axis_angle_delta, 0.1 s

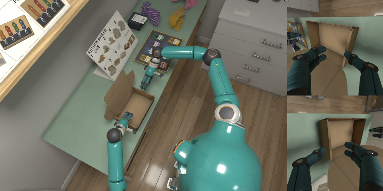R 504 -325 983, 9 59 -80, 1 80 59, 46, tips 0 -32 145, 12 32 147, -12 32 146. L 504 -70 983, 12 -59 -80, 3 81 -59, 46, tips 0 32 145, 12 -31 147, -12 -31 147. Base. Camera 218 178 2032, 23 -37 -90, -90 -43 -5

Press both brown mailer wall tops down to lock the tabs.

right position: 0.0 0.4 -0.1; gripper: 3.3; thumb: 0.0 0.8 0.0; index: 0.0 -0.8 0.0; middle: 0.0 -0.8 0.0
left position: 0.0 -0.3 -0.2; gripper: 3.4; thumb: 0.0 -0.8 0.0; index: 0.0 0.8 0.0; middle: 0.0 0.8 0.0
base: 0.0 0.0 0.0
